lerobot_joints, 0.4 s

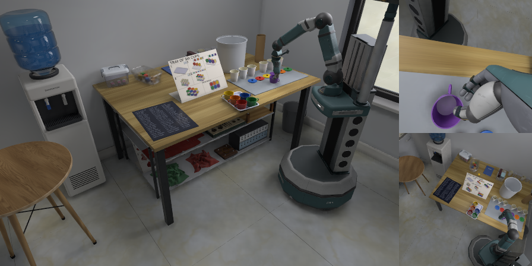R joints 50 17 114 50 -135, 317 -360 836, -6 -60 -80, 7 80 -60, 23, tips 15 28 125, 21 66 126, 4 66 125. Torso joints 477. Base. Camera 919 1623 1678, 0 -83 -56, -100 3 -4
{"j1.pos": 49.9, "j2.pos": 17.2, "j3.pos": 113.5, "j4.pos": 49.6, "j5.pos": -134.8, "grip.pos": 24, "thumb_x.pos": 14.7, "thumb_y.pos": 27.7, "thumb_z.pos": 124.6, "index_x.pos": 21.0, "index_y.pos": 65.6, "index_z.pos": 125.7, "middle_x.pos": 3.7, "middle_y.pos": 65.7, "middle_z.pos": 125.2, "t1.pos": 476.6, "forward.pos": 0.0, "left.pos": 0.0, "turn_left.pos": 0.0}

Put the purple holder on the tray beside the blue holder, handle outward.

{"j1.pos": 50.1, "j2.pos": 21.0, "j3.pos": 115.1, "j4.pos": 44.2, "j5.pos": -135.0, "grip.pos": 16, "thumb_x.pos": 15.3, "thumb_y.pos": 31.0, "thumb_z.pos": 124.1, "index_x.pos": 21.0, "index_y.pos": 62.1, "index_z.pos": 125.2, "middle_x.pos": 3.7, "middle_y.pos": 63.2, "middle_z.pos": 125.2, "t1.pos": 476.7, "forward.pos": 0.0, "left.pos": 0.0, "turn_left.pos": 0.0}
